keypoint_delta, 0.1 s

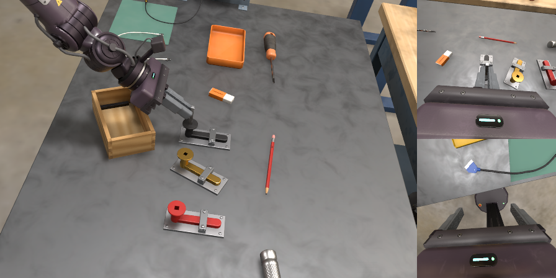R -279 487 227, 0 100 0, -22 0 -98, 110. L 35 663 705, 81 58 -6, -8 0 -100, 6. Camera 743, 9 72 68, 99 -13 0

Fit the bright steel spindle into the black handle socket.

R500500500500500500500500500 L500509500501499506500499495
